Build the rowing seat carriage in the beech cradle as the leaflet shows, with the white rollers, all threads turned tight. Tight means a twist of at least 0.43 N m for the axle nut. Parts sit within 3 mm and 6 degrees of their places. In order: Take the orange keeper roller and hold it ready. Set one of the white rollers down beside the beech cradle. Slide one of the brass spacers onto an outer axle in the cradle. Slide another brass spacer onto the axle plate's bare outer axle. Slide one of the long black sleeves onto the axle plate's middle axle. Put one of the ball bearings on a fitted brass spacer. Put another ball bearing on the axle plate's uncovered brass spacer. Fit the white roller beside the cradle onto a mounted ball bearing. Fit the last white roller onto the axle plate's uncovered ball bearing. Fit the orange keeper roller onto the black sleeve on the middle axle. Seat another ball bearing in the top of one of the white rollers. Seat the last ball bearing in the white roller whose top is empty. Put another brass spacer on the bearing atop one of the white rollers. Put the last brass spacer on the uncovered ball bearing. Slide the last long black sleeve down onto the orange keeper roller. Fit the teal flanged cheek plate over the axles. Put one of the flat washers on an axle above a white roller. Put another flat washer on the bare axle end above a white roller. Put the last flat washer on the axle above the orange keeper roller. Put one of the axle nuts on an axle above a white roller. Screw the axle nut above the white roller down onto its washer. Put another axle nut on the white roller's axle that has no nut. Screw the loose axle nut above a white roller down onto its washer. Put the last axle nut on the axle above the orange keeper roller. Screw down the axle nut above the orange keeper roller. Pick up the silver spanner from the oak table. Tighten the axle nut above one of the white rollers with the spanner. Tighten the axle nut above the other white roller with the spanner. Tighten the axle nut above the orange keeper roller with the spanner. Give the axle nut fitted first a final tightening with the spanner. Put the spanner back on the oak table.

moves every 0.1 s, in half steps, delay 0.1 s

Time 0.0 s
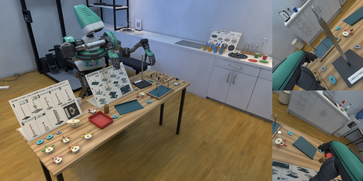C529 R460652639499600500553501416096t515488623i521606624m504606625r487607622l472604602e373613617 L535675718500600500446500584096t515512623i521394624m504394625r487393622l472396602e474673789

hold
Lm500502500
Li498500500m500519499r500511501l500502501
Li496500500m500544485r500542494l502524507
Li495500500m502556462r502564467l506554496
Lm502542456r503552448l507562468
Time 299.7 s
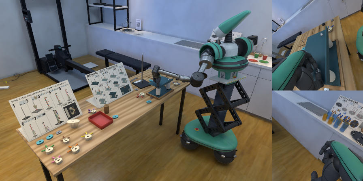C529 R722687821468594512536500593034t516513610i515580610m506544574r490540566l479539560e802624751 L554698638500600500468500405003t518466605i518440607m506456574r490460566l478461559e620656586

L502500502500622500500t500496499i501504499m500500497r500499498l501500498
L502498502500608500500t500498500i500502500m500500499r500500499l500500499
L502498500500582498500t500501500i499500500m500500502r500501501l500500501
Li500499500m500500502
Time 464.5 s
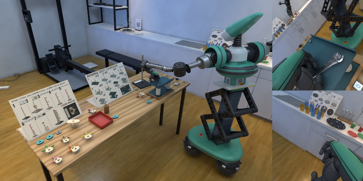C529 R758687786471594518553500585034t516513610i515580610m506544574r490540566l479539560e822625701 L547699655500600499408500460009t518470606i518436607m507457574r490460566l479461560e589643602

L500500500500500500500i499498501
Lt499500500
hold
hold
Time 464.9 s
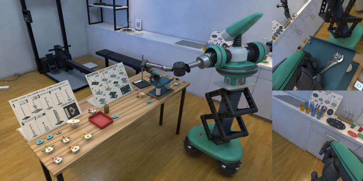C529 R758687786471594518553500585034t516513610i515580610m506544574r490540566l479539560e822625701 L548699656500600499407500463010t517471607i517435608m507457574r490460566l479461560e589643602

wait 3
L504500502500506500500
L510500504502514500500
L512500506502518500500
L512500504500516500500t500499499i499500501
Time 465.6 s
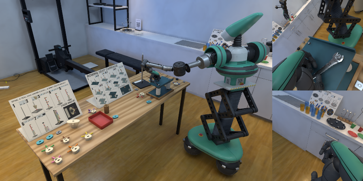C529 R757687786471594518553500585034t516513610i515580610m506544574r490540566l479539560e822625701 L549699656500600500405500468011t517472607i517435608m507457574r490460566l479461560e589642603

L508500504500510500500i500500501
hold
Lt500498499
hold
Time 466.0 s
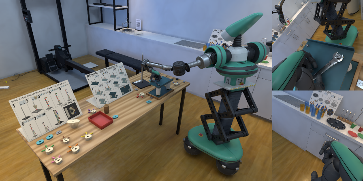C529 R757687786471594518553500585034t516513610i515580610m506544574r490540566l479539560e822625701 L550699656500600500403500474011t518472607i517435608m507457574r490460566l479461560e589642603

Lt500497499
Li499500500
L504502502500502500500t499496498
L510502502500506500500
L514502503500512500500i500500499
L512500504
hold
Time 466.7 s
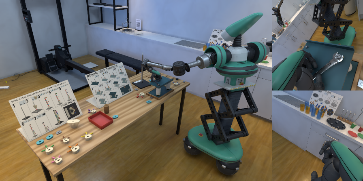C529 R757687786471594518553500585034t516513610i515580610m506544574r490540566l479539560e822625701 L551699657500600500402500479011t518472606i518436608m507457574r490460566l479461560e589641603

Lt500495498
Lt499495498
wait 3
L498500500500492500500t500495498
L492500498500484500500t500494498
L488500496500480500500
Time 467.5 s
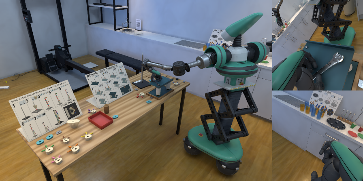C529 R757687786471594518553500585034t516513610i515580610m506544574r490540566l479539560e822625701 L551699657500600500403500478010t517471606i518435607m507457574r490460566l479461560e589642603

L488498496500480500500
L492498498500486500500
Lt500502501
Lt500504502
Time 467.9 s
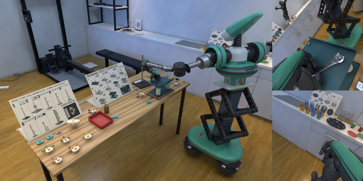C529 R758687786471594518553500585034t516513610i515580610m506544574r490540566l479539560e822625701 L549699656500600500406500465005t517466605i518435607m507457574r490460566l479461560e589643602

hold
Lt500503501
hold
L500500498
L502500492
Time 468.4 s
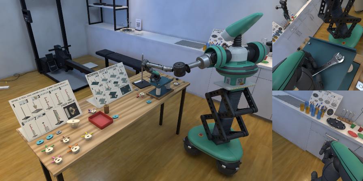C529 R758687786471594518553500585034t516513610i515580610m506544574r490540566l479539560e822625701 L549699656500600500406500465009t517471607i518435607m507457574r490460566l479461560e589643602

L504502488
L505502484500498502500
L505502484
L504502488
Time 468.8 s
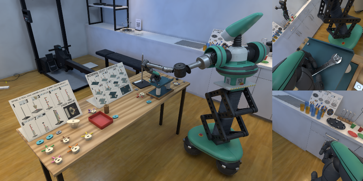C529 R758687786471594518553500585034t516513610i515580610m506544574r490540566l479539560e822625701 L549699654499600500407500464009t517471606i518436607m507457574r490460566l479461560e591646599

Li500500501
hold
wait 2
L498500500
L498498500498500498500t500497500i500502501
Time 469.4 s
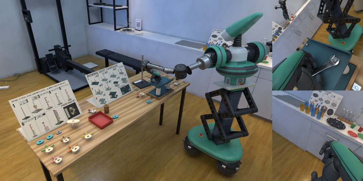C529 R758687786471594518553500585034t516513610i515580610m506544574r490540566l479539560e822625701 L550699653499600500407500464009t517471606i518436607m507457574r490460566l479461560e591646599

Lt500495500i500505500
hold
Li501505500
Lt500498500i500505500
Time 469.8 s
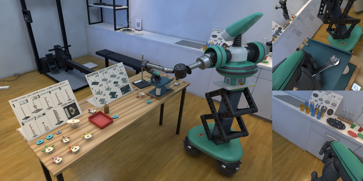C529 R758687786471594518553500585034t516513610i515580610m506544574r490540566l479539560e822625701 L549699653500600499407500464002t517466607i518441608m507457574r490460566l479461560e591646600

Lt501500500i500500499
Lt500501499i500502499m500500499l500500499
Lt501499498i501503498m500500497r500499498l500500498
Lr500500497l500500497
Lt500496499i500504499m500500497r500500497
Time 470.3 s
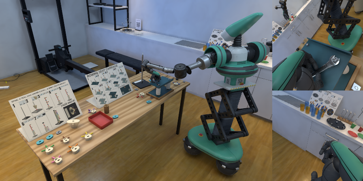C529 R758687786471594518553500585034t516513610i515580610m506544574r490540566l479539560e822625701 L549699653500600499407500464002t518467606i519442608m507457572r490460564l479461558e591646600

Li500505498m500500497r500500497l500500497
Lt500495498i501505498m500500497r500500497
Lt500494497i501506497m500500497r500500497l501499498
Li501507497m500500497r500500497l501499498
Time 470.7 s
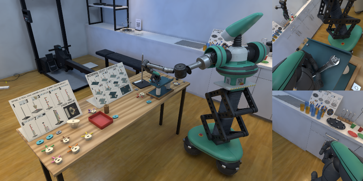C529 R758687786471594518553500585034t516513610i515580610m506544574r490540566l479539560e822625701 L549699653500600499407500464002t518466606i518442608m507457569r490460561l479461555e591646600

hold
L500498500502500500500m500500497r500499498l500500498
L498496502
L494494506
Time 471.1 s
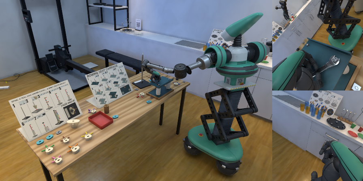C529 R758687786471594518553500585034t516513610i515580610m506544574r490540566l479539560e822625701 L549698653500600500407500464002t517466606i518442608m507457565r491459558l479460553e591646600

L492494512t501493497m500499498r499499498l500499499
L491496514
L491498514
L490498510
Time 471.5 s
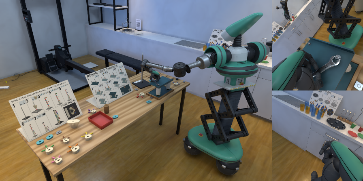C529 R758687786471594518553500585034t516513610i515580610m506544574r490540566l479539560e822625701 L548698655500600500407500464002t518467607i518442608m507456563r490458557l478459552e589643603

L496498506502500502500m500499499r500498499l500499499
hold
hold
hold
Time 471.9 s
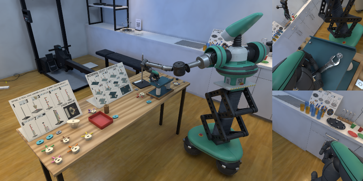C529 R758687786471594518553500585034t516513610i515580610m506544574r490540566l479539560e822625701 L547698656500600501407500464003t518467607i518442608m507455562r490457556l478458551e589642603

L498480502
L498462504
L498450506500498500500
L504452510
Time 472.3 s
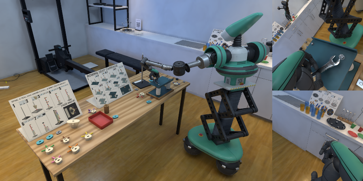C529 R757687786471594518553500585034t516513610i515580610m506544574r490540566l479539560e822625701 L547692657500600501407500464003t518467607i518442608m507455562r490457556l478458551e589641603

L517466527500494500500
L534484545500488502500
L548498562498482502500
L555500570498480502500e506514494
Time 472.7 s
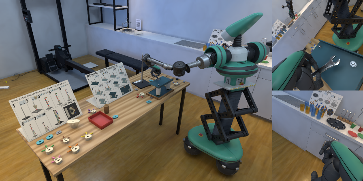C529 R758687786471594518553500585034t516513610i515580610m506544574r490540566l479539560e822625701 L551687663499600500409499458003t518467607i518442608m507455562r490457556l478458551e589642603

L557500574500478502500e502506496
L557502572500480502500
L550510564502482502500
L540518553502486502500
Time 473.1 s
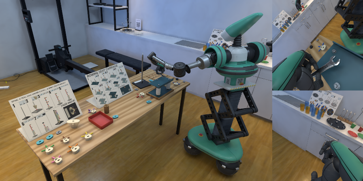C529 R758687786471594518553500585034t516513610i515580610m506544574r490540566l479539560e822625701 L564688680497600499417496445003t518467607i518442608m507455562r490457556l478458551e589644602

L525530531502490502500
L511532516
L504522506502498500500
hold
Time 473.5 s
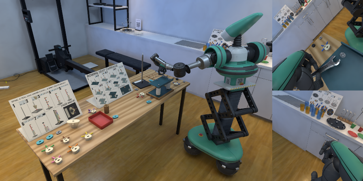C529 R757687786471594518553500585034t516513610i515580610m506544574r490540566l479539560e822625701 L567694684496600499419496441003t518467607i518442608m507455562r490457556l478458551e590645603

L500500500
hold
L502500498
L506508498
L508516496
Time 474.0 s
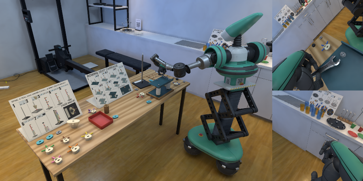C529 R758687786471594518553500585034t516513610i515580610m506544574r490540566l479539560e822625701 L567694684496600499419496441003t518467607i518442608m507455562r490457556l478458551e590646602

L506518496
L504516498
hold
hold
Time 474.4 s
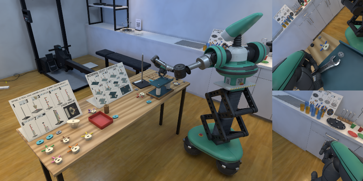C529 R758687786471594518553500585034t516513610i515580610m506544574r490540566l479539560e822625701 L569698684496600499419496441003t518467607i518442608m507455562r490457556l478458551e591647602

hold
L502494498502498500500
L504490498504498502500
L506492496
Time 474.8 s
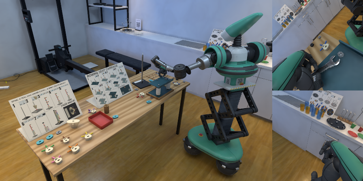C529 R758687786471594518553500585034t516513610i515580610m506544574r490540566l479539560e822625701 L569697684496600500420497440003t518467607i518442608m507455562r490457556l478458551e591649601

L508494494
L510498492
L508498494
L506500492
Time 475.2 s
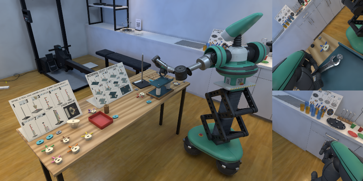C529 R758687786471594518553500585034t516513610i515580610m506544574r490540566l479539560e822625701 L570697682495600501420497440003t517467607i518442608m507455562r490457556l478458551e593650599

L506500492
hold
hold
L500498500t500494497i501507495
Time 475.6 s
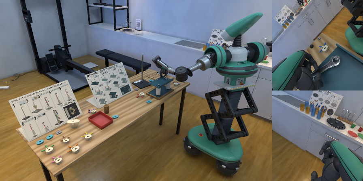C529 R758687786471594518553500585034t516513610i515580610m506544574r490540566l479539560e822625701 L571697681495600501420497440003t518467607i518442609m507455562r490457556l478458551e593651598

hold
hold
L504498498
L508500494
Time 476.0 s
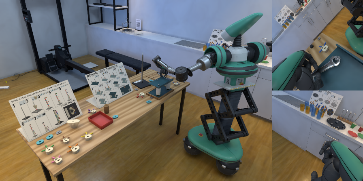C529 R758687786471594518553500585034t516513610i515580610m506544574r490540566l479539560e822625701 L571697681495600501420497440003t518467607i518443608m507455562r490457556l478458551e593651598

L510502494
L508504494t500495498i501505497
L504502496t500498499i500502499
Lt500501500i500499500
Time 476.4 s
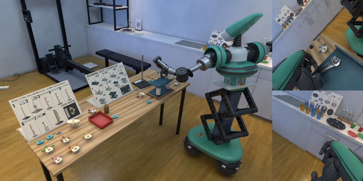C529 R758687786471594518553500585034t516513610i515580610m506544574r490540566l479539560e822625701 L573697680495600501420497440003t517467607i518443608m507455562r490457556l478458551e595653597

Lt500502500i500498500
Lt500503500i499497500
Lt500505501i499493500m500501504r500502504l500502503
Lt500502500m500502507r500501503l500501503
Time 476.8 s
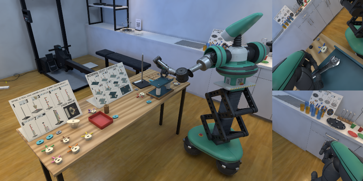C529 R758687786471594518553500585034t516513610i515580610m506544574r490540566l479539560e822625701 L573697680495600501420497440007t517469607i518440608m507455562r490457556l478458551e595653597

Lt500501499m500502508r500502507l501502506
L498500502i500499500m500501507r500500504l501500504
L492506510498500494500m500500505r500500504l500500503e487478514
L485510519498500490500r500500502l500500502
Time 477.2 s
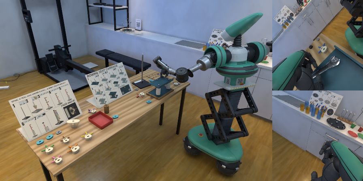C529 R758687786471594518553500585034t516513610i515580610m506544574r490540566l479539560e822625701 L572697680496600501420497440010t517471606i518435608m507457572r490459562l479460557e594651598

L487508514498498492500r500500502
hold
L500500500r500500501l500500501
Lr500501501
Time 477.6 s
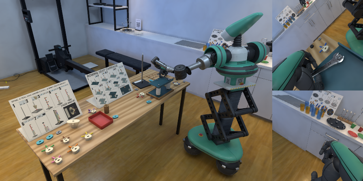C529 R757688786471594518553500585034t516513610i515580610m506544574r490540566l479539560e822624701 L571699683500600499420500440010t517471606i518435608m507457574r490459564l478460558e591648601

L500500500502502500500
L502500502502506500500m499500501r500501501l501501501
L506502504502512502500
L508500506500516502500
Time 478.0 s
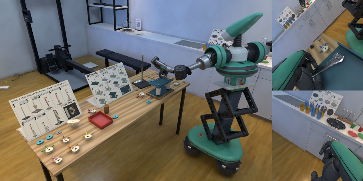C529 R758687786471594518553500585034t516513610i515580610m506544574r490540566l479539560e822624701 L571699683500600500419500442009t517471606i518436608m506457574r490460566l478461559e591648601

L510500506500516500500
L510500506500516500500
L508500506500516500500
L510500506500516500500
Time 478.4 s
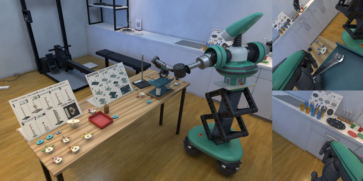C529 R758687786471594518553500585034t516513610i515580610m506544574r490540566l479539560e822624701 L572699684499600500413500451010t517471606i518435608m506457574r490460566l479461560e590646603

L510500506500516500500t500499500e492482512
L512500506500516500500e492484512
L500500500500500500500
hold
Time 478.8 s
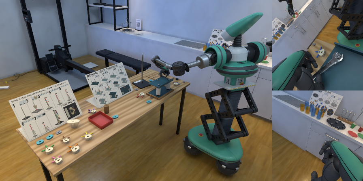C529 R757687786471594518553500585034t516513610i515580610m506544574r490540566l479539560e822624701 L574699685499600500408499461010t518472607i518435608m506457574r490460566l479461560e588643606

L498500498t500498500
Lt500499500
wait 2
L502500500
L506500504500506500500e498504508
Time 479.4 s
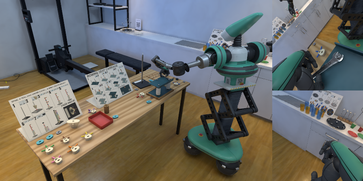C529 R758687786471594518553500585034t516513610i515580610m506544574r490540566l479539560e822625701 L574699685499600500409499458009t518471606i518435608m506457574r490460566l479461560e588643605

L512500506500514498500e497500514
L514500505500516498500
L512500504500516500500
L510500504500510500500
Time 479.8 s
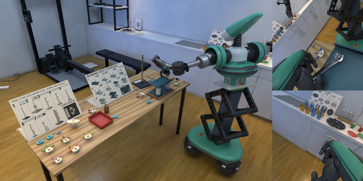C529 R757687785471594518553500585034t516513610i515580610m506544574r490540566l479539560e822625701 L575699685500600500406500465010t518472607i518435608m506457574r490460566l479461560e588643607

Lt500497499
hold
hold
L500502500500492500500t499496498
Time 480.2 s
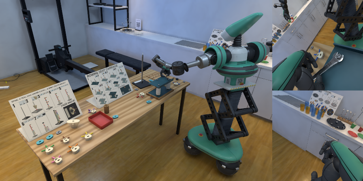C529 R757687785471594518553500585034t516513610i515580610m506544574r490540566l479539560e822625701 L576699686500600500405500469011t518472607i518435608m506457574r490460566l479461560e588643608

L496502498500484500500
L492502496500480500500t499496498
L490500496500482500500e502494488
L494500496500488500500e502494490
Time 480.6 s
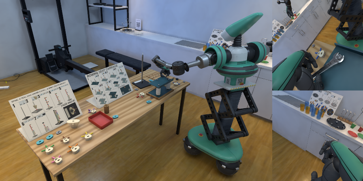C529 R758687786471594518553500585034t516513610i515580610m506544574r490540566l479539560e822625701 L575699685500600500409500459008t517470605i518435608m506457574r490460566l479461560e588642605

Lt500499500
Lt501502501
hold
hold
L500500496t500502501
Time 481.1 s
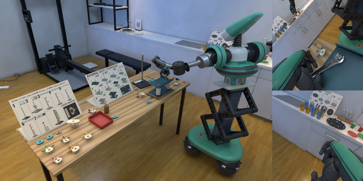C529 R758687786471594518553500585034t516513610i515580610m506544574r490540566l479539560e822624701 L574699685500600500410500456008t518469606i518435608m506457574r490460566l479461560e588642605

L502500490
L503500486
L503500484
L504502488
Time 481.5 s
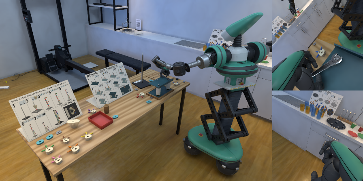C529 R758687786471594518553500585034t516513610i515580610m506544574r490540566l479539560e822624701 L575699683500600500410500456009t517471606i518435608m506457574r490460566l479461560e589643603

hold
hold
hold
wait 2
L500498498500498500500t501500501
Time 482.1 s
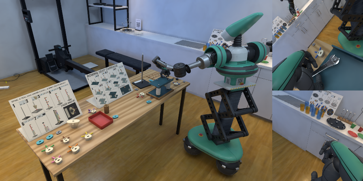C529 R758687786471594518553500585034t516513610i515580610m506544574r490540566l479539560e822624701 L575699682500600500410500456010t517471606i518435608m506457574r490460566l479461560e590645602

L500496498t500498501i500503500
L500496498t500495500i500505500
hold
Li501505500
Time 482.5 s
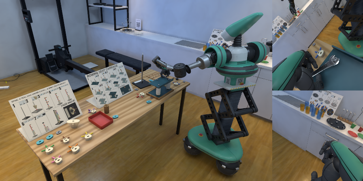C529 R758687786471594518553500585034t516513610i515580610m506544574r490540566l479539560e822624701 L575699681500600500410500455004t517467607i518439608m506457574r490460566l479461560e590645601

Lt500498500i501505500
Li501505500
Lt500501500i500501499
Lt500500499i500503498m500499499l500500499
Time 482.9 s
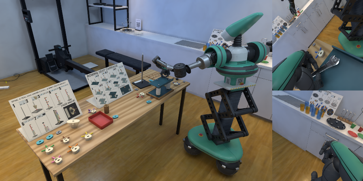C529 R758687786471594518553500585034t516513610i515580610m506544574r490540566l479539560e822624701 L575698682500600500410500455002t517466607i519442609m506457574r490460566l479461560e590645601

Lt501497498i501505497m501500497r500500497l500500498
Li501504498l501500497
Lt501495498i501505498m500500497r500500497
Lt500494497i500506497m500500497r500500497l501500497
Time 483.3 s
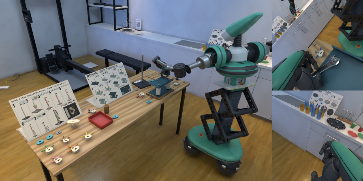C529 R758687786471594518553500585034t516513610i515580610m506544574r490540566l479539560e822624701 L575699682500600500410500455002t518467606i519442608m507457571r490460563l479461557e590645601

Lm500500497r500500497
Lt500493497i501507497m500500497r500500497l500500498
Lm500500497r500500497l500500498
hold
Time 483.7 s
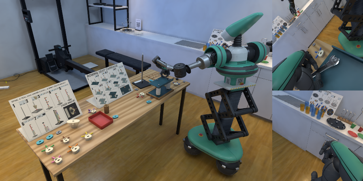C529 R758687786471594518553500585034t516513610i515580610m506544574r490540566l479539560e822624701 L575698681500600500410500455002t517467607i518442608m506457568r490460560l479461555e590645601

L500498502m500500497r500499498l500499498
L496496506
L492496510500500498500
L490496512t501493496m500499498r499499499l500499499
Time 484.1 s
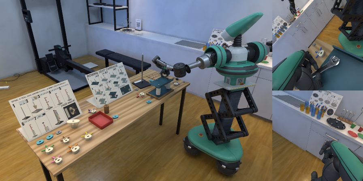C529 R758687786471594518553500585034t516513610i515580610m506544574r490540566l479539560e822624701 L575698682500600500410500455002t517467607i518443609m507457565r490459558l479460552e590645602

L491496514
L490498512
L492498508m500499499r500499499l500499499
hold
